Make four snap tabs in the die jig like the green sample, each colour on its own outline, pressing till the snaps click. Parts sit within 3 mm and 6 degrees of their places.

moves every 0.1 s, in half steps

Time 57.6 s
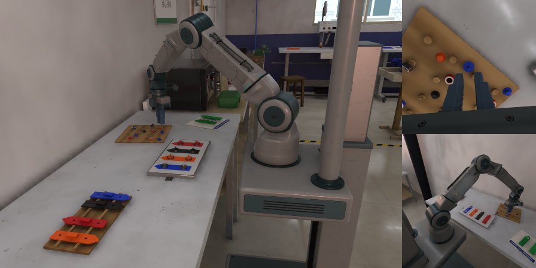C521 R452613576500600500564500423014e497510514

R498546501
R498546501
R499536498
R499522498
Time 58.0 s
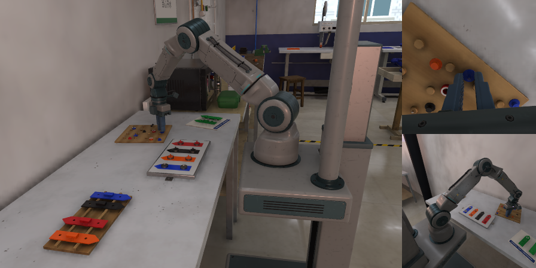C521 R452622576500600500564500423014e495514516

R500510500
hold
hold
R500500500500500500486
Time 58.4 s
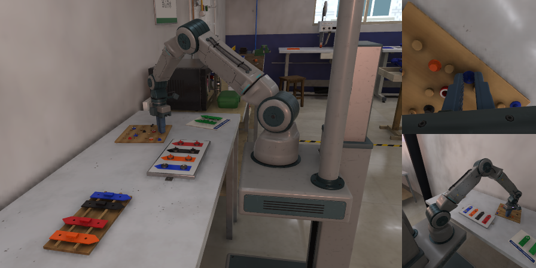C521 R452622576500600500564500423014e495515517

R500500500
hold
hold
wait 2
R500482500
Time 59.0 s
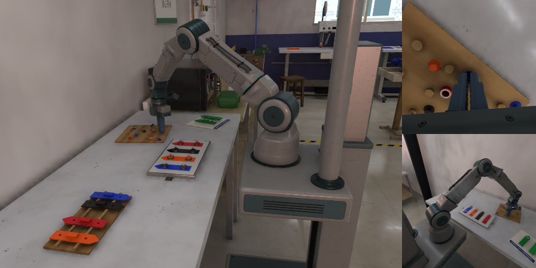C521 R452622576500600500564500423003e495515517

R500462496500502500500
R504446472500510500500
R509446442500518500500e515452442
R511458407500530500500
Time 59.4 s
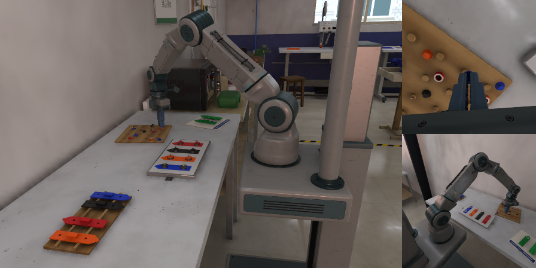C521 R453612569499600500557501418003e497508510

R514476382500540500500
R518488371499544498500
R518490371499544498500
R518490369499544498500
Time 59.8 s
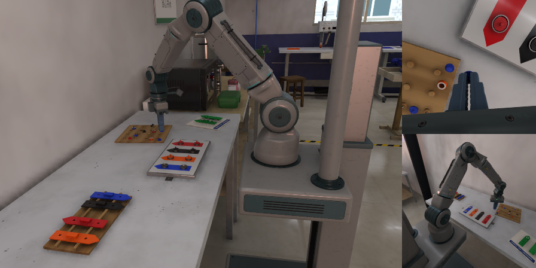C521 R456609542499600501528501404003e503497492

R518488369500546500500
R518488371500546500500e538468419
R517488372498544501500e540474423
R516492370497544499500
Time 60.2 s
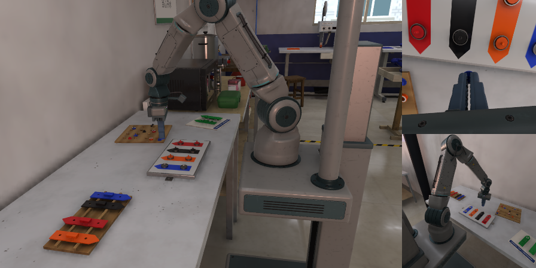C521 R460606515499600500496500400003e511490475

R517494372499542498500
R516498381500530500500
R514504397500514500500
R510506425
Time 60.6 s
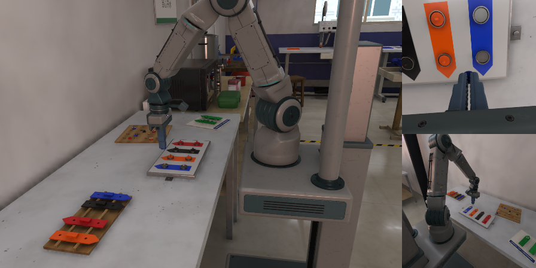C521 R463607491499600501479501402003e520486464

R505504450
R503502475
hold
hold
hold
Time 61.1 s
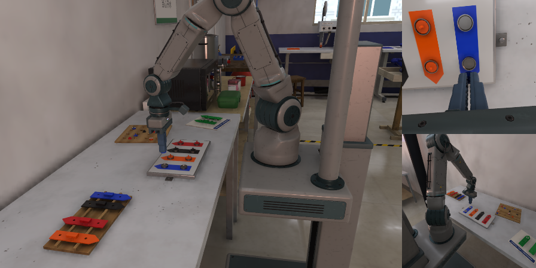C521 R464607487500600501479501402003e522485462

hold
R500518500
R500536500
R501550502
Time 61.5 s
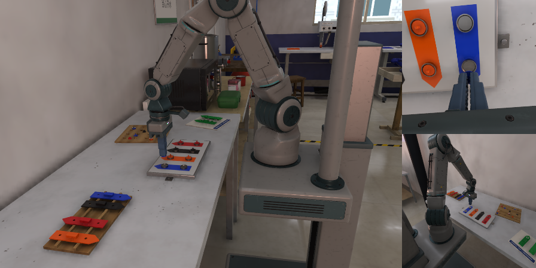C521 R464612486500600501479501402003e519487462

R502552499
R502542499
R500526500
R500512500
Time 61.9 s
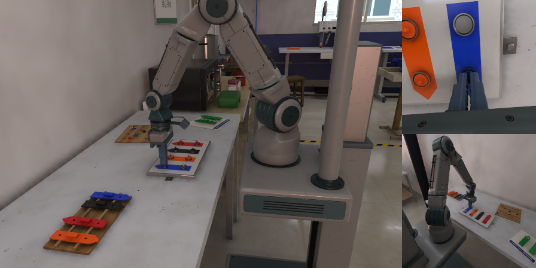C521 R464620486500600501479501402003e512490462

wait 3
R501498502500500500511
hold
R500500500
hold
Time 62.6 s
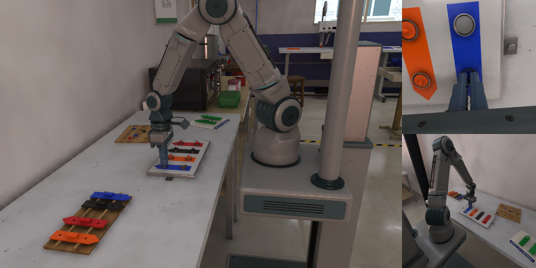C521 R464620487500600501479500402004e512491462

hold
hold
R500490500e506498493
R500472500e519490494
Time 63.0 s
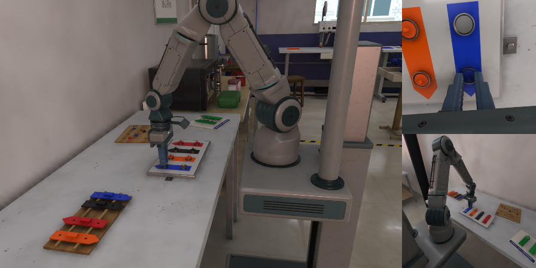C521 R464619487500600501479500402014e512490461

R493458516500494500500e524486505
R479454543498484501500e513490521
R463464574499474498500e488502535
R450480600500464500500e463514548
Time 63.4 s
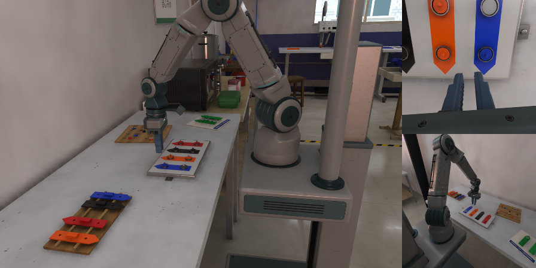C521 R459610497500600500492500400014e514489465

R443492614500458500500
R441496619500456500500
R442498617500456500500
R442498617500456500500
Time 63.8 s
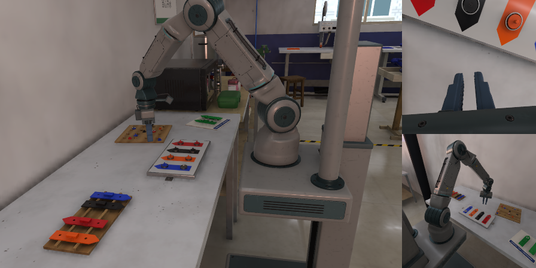C521 R446609522500600500524500403014e503495478

R440498618501456502500
R440496618501454502500
R442496617501454502500
R442500617500456500500e458564576
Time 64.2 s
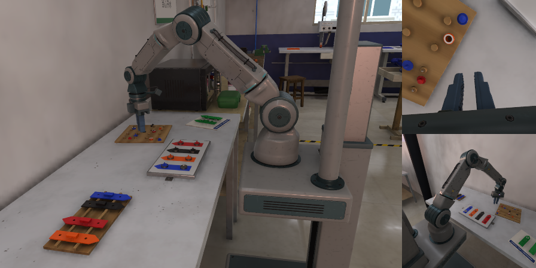C521 R434609546500600500554500416014e494505494

R444504612500466500500
R447510602501480502500
R459510584
R470508558
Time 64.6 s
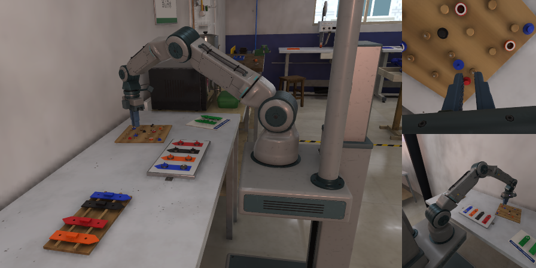C521 R424610566500600499564499424014e486520510

R482504529
R492502512
hold
hold
hold
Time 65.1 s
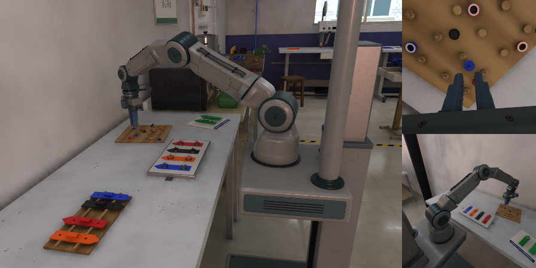C521 R423611569500600500564500423014e485524513

hold
R500516500
R499534498
R499546498
R500546500
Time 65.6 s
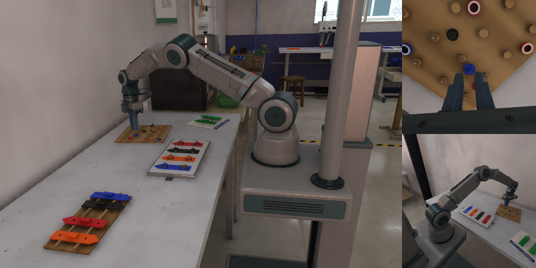C521 R423615568500600500564500423014e484527513

R503538501
R503524501
R500510500
hold
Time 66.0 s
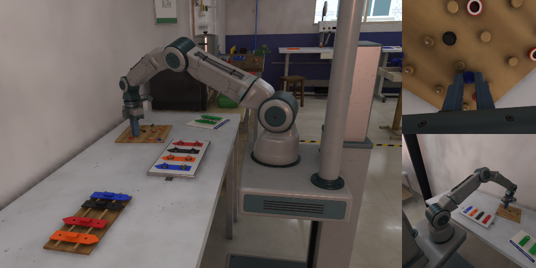C521 R423622568500600500564500423014e483529514

hold
R500498500502500499486
hold
hold
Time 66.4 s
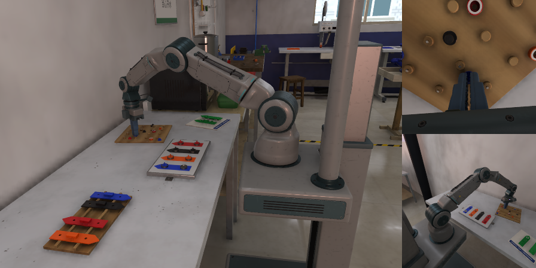C521 R423622568500600501564500423003e483529514

hold
hold
hold
R500478500
R504456494
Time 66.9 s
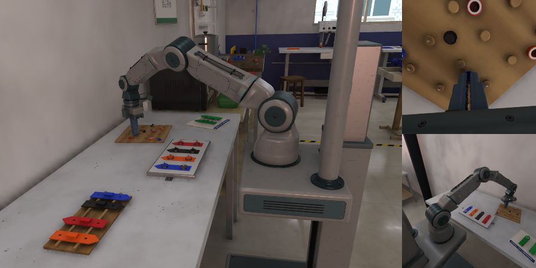C521 R423620568500600501564500423003e483528513

R523444467500510500500
R544448434500524500500e526420437
R564462404500534500500e537408416
R577478386499540498500e543412411
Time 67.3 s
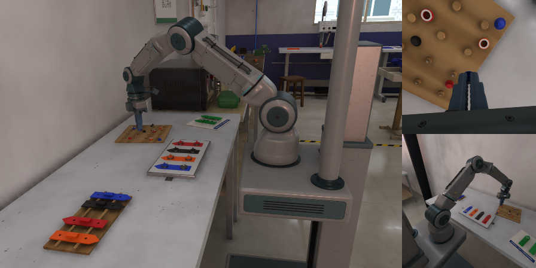C521 R433610553500600501550501413003e489513502

R581488380497542499500e550418412
R582490380497542499500
R582490380499542498500
R582490380499542498500
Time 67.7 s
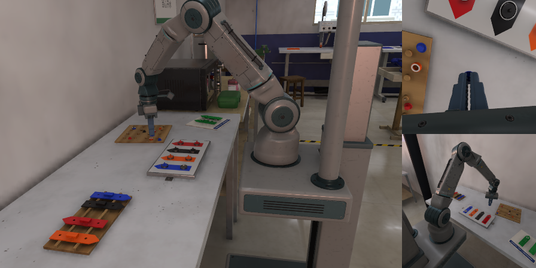C521 R450608529500600500521500402003e501497485

R582490380499542498500
R582490380499544498500
R581490380499544498500
R581492380500540500500
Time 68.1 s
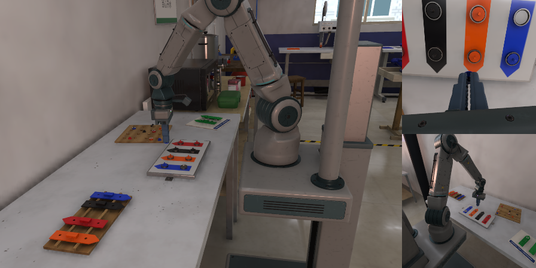C521 R467606504500600500490500401003e518486472

R577498386500530500500
R570504398499518498500
R551506425
R534506451
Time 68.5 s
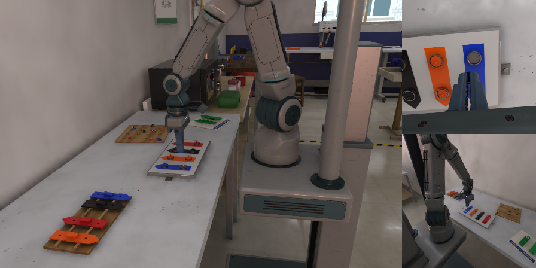C521 R480607485500600500479500402003e533480468

R516504476
hold
R500500500
hold
